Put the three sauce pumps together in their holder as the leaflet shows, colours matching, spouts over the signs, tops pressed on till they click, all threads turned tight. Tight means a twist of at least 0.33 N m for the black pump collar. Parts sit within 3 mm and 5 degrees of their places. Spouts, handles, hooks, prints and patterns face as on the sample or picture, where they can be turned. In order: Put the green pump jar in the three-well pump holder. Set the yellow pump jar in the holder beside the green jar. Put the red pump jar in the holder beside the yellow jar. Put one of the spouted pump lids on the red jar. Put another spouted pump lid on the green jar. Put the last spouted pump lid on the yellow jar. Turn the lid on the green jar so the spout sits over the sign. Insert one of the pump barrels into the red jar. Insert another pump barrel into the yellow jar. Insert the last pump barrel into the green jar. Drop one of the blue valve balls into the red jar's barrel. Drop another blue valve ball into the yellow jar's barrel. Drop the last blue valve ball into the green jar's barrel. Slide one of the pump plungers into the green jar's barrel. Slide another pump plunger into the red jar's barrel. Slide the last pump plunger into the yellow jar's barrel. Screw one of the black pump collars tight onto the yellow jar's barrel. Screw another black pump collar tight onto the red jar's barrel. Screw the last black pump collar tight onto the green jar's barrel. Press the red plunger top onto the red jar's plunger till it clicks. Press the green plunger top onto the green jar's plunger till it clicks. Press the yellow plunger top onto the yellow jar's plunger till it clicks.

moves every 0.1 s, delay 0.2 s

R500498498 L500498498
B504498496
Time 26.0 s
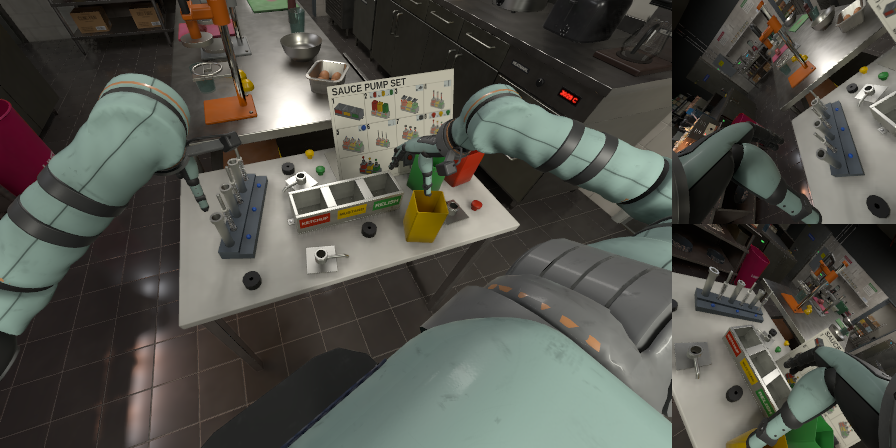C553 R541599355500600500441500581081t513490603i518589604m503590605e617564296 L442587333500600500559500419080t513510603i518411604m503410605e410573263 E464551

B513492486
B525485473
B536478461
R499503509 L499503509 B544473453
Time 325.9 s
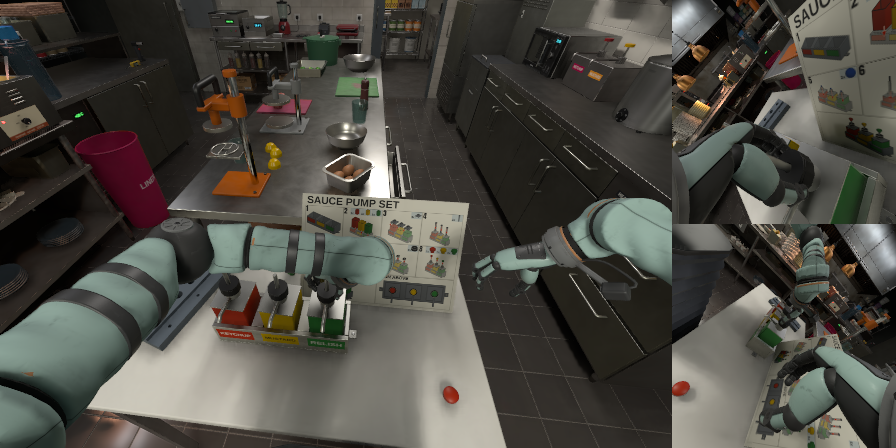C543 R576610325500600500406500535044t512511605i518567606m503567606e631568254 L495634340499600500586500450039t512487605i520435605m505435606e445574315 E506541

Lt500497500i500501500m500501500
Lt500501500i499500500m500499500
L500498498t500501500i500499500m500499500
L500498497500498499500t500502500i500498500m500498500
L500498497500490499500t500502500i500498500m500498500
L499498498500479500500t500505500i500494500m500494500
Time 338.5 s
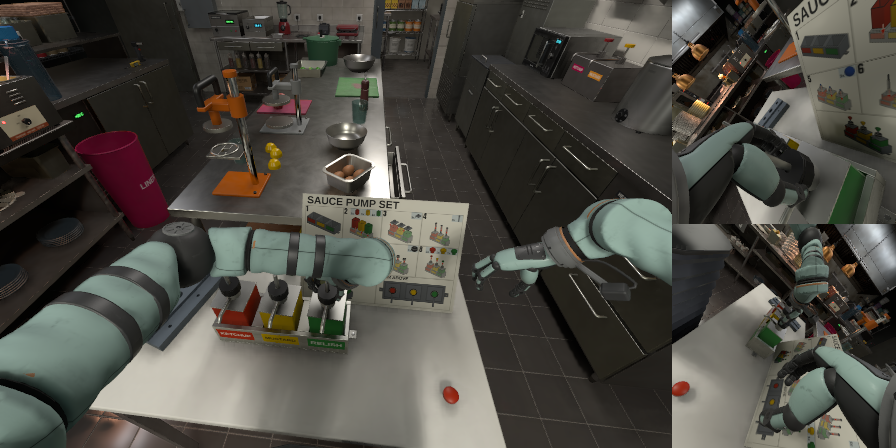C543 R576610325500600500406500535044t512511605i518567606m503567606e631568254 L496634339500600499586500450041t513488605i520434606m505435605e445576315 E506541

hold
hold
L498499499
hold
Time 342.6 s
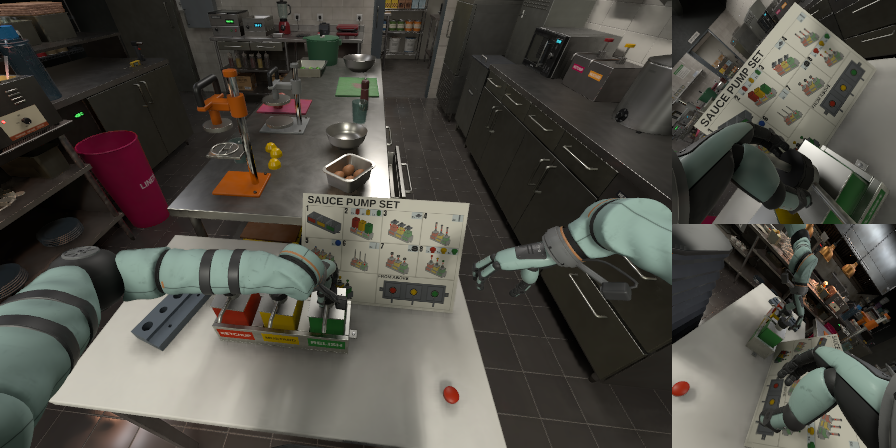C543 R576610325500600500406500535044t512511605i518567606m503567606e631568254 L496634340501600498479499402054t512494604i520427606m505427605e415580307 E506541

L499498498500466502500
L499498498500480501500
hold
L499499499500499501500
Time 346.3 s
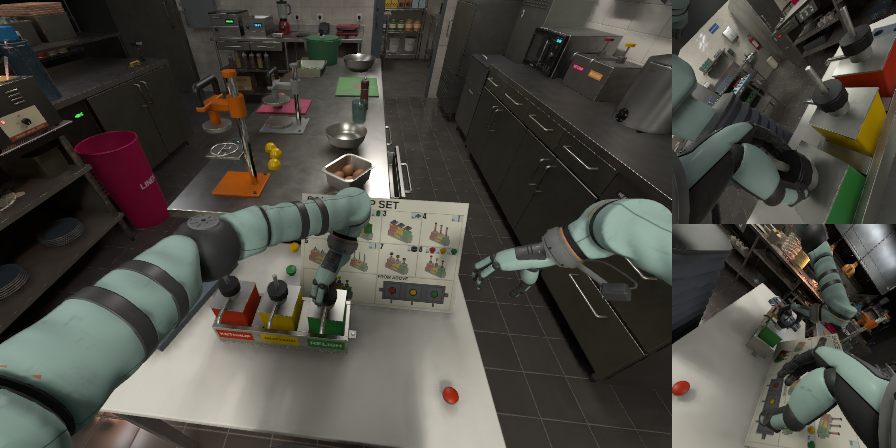C543 R576610325500600500406500535044t512511605i518567606m503567606e631568254 L495635339501600499556501583040t513487605i520435605m505434605e455572314 E506541

L498499499501553500500t498497500i500500499e495493503
L498499499501553500500m501502500e489498503
L498498499500552500500
L498498499500547500500t499493499i500501500m500503500
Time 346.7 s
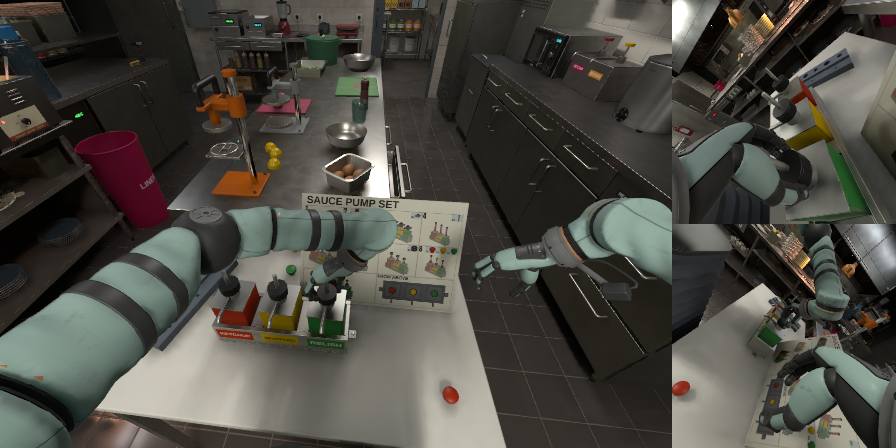C543 R576610325500600500406500535044t512511605i518567606m503567606e631568254 L495635339501600500599499517041t513488605i520434605m505434605e456569315 E506541

L498499499500537500500t499490498i500503500m500504499
L498499499500523500500
L498499499501510500500t499493499i500501500m500503499
Lt499495499m500502499
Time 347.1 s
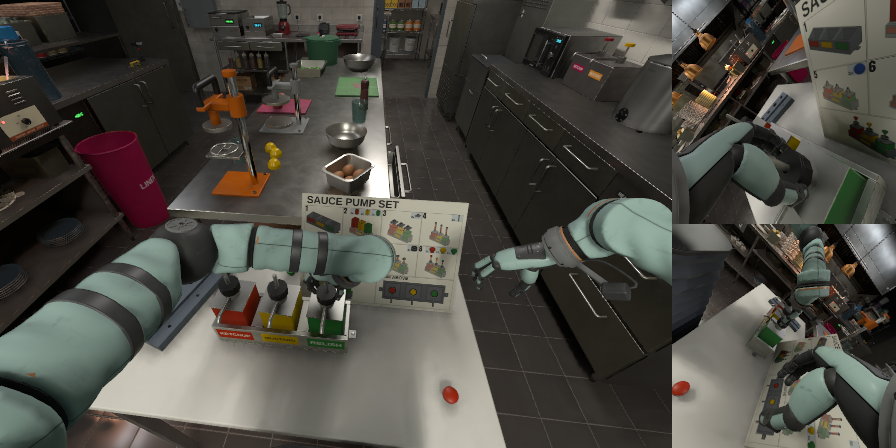C543 R576610325500600500406500535044t512511605i518567606m503567606e631568254 L495635339500600499589500454040t513487604i520435605m505434605e446574315 E506541

Lt499496500i500500501m500502500
hold
L499498499t499498500i499500500m500501500
Lt500499500i500500499m500500499
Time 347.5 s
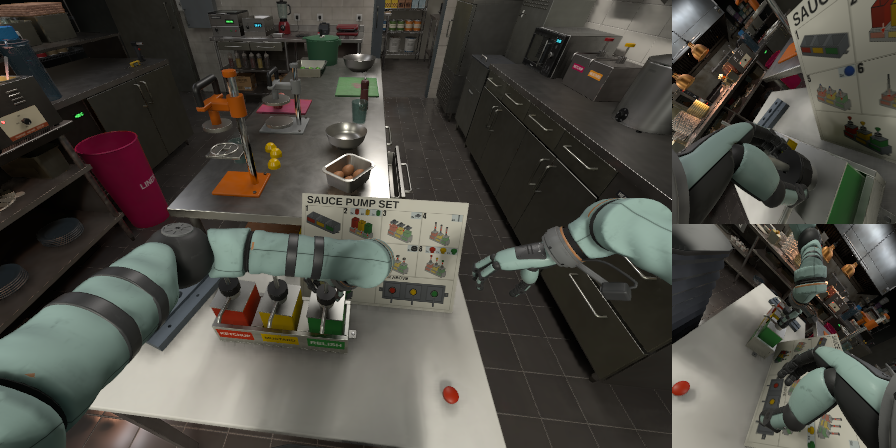C543 R576610325500600500406500535044t512511605i518567606m503567606e631568254 L495635339500600500587500450041t513488604i520434605m505434605e444576314 E506541

L498497499t500501500i500499499m500499500
Lt500501500i500498500m500498500
L499497499500495500500t500502500i500497500m500497500
L499498499499485500500t500502500i500497500m500497500
L499498499499473500500t500505500i500495500m500495500
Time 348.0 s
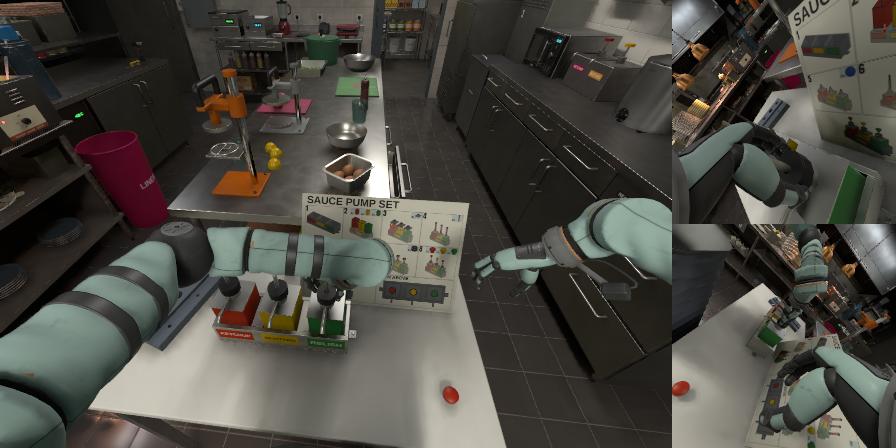C543 R576610325500600500406500535044t512511605i518567606m503567606e631568254 L495635339500600500587500450043t513490605i520434605m505433605e445575315 E506541

L499499499500461500500
L499498499500454500500
L499498498500451500500t500501500i500498500
L499498498500451500500
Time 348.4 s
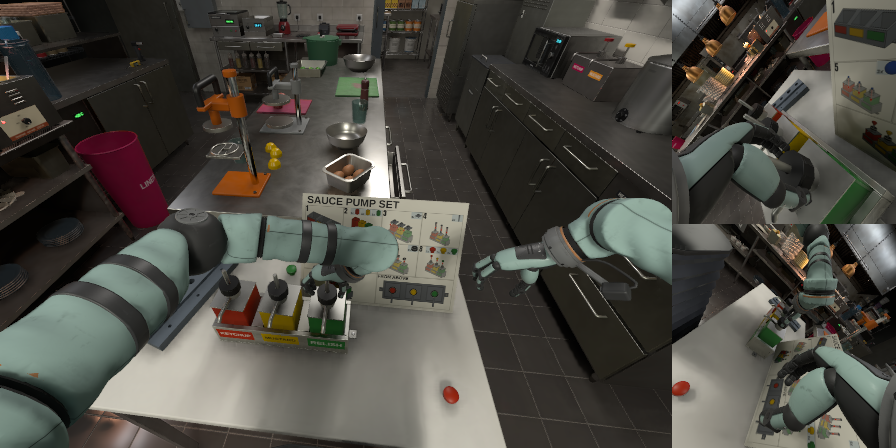C543 R576610325500600500406500535044t512511605i518567606m503567606e631568254 L495635339500600499599500488052t513493605i520429605m505428605e452569316 E506541

L499498499500451500500
L499498498500451500500
L499498499500451500500
L499498499500451500500e483513500
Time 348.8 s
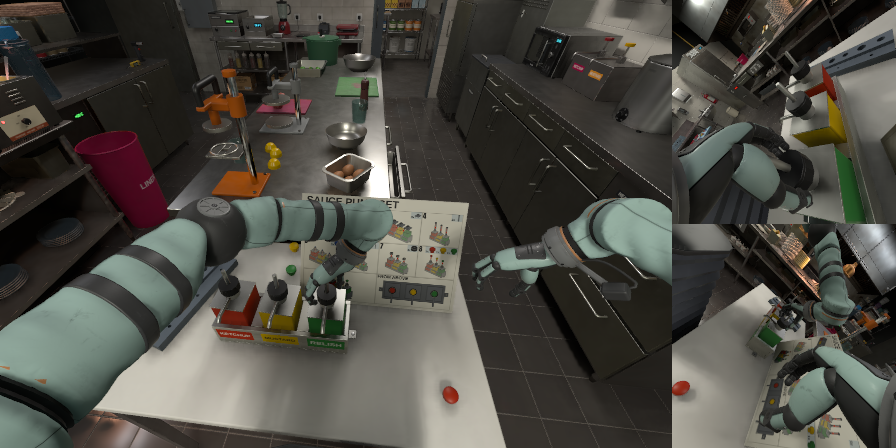C543 R576610325500600500406500535044t512511605i518567606m503567606e631568254 L495635339500600500580500560055t513494605i520427605m505427605e459565315 E506541

L499499498500451499500e471521500
L497499499500451500500e464522499
L498499499500451500500
L499499499500451500500
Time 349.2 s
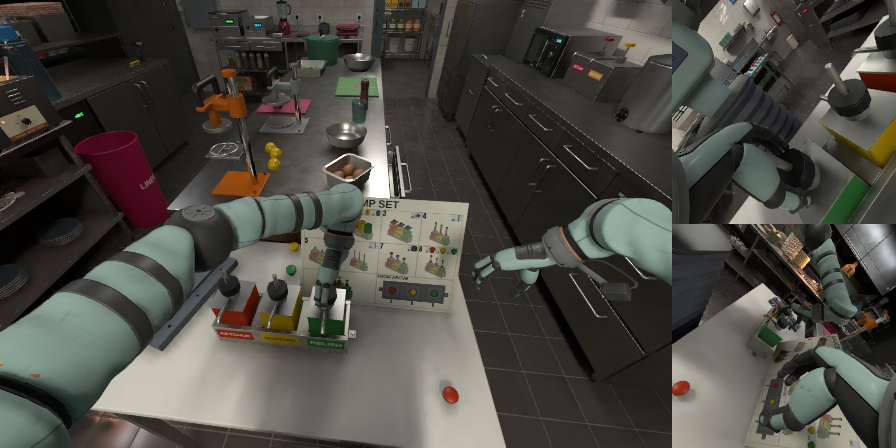C543 R576610325500600500406500535044t512511605i518567606m503567606e631568254 L496634339500600500517500599055t513494605i520427605m505427605e451570316 E506541

L499498499500450500500
L499499498500450499500
L499499499501451499500
L499499499501451500500
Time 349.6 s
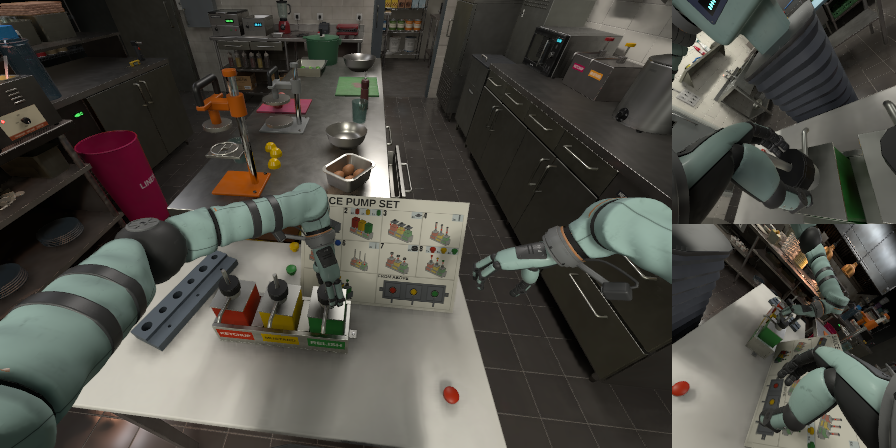C543 R576610325500600500406500535044t512511605i518567606m503567606e631568254 L496634339499600499444500583055t513494605i520427605m505427605e432574314 E506541

L499499499500451500500e466491490
L499499498500456499500
L499499498501466499500
L500499498501478499500
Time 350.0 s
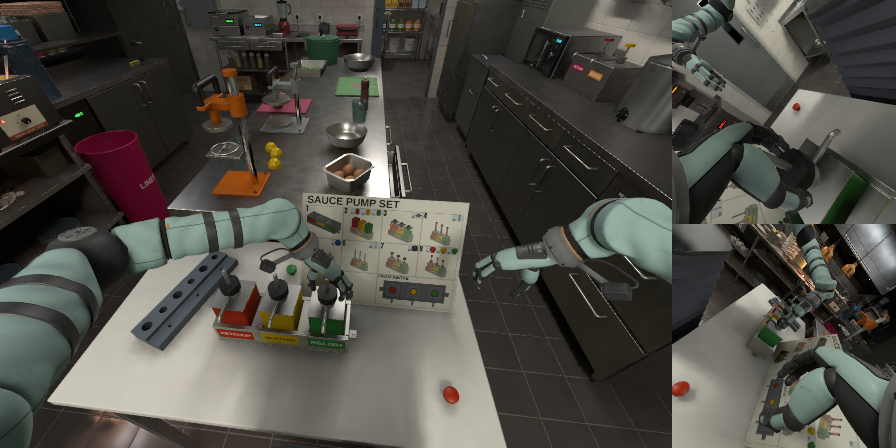C543 R576610325500600500406500535044t512511605i518567606m503567606e631568254 L496634340499600499402499520055t513494605i520427605m505427605e415573310 E506541

L500498498500490499500
hold
L499499499
hold
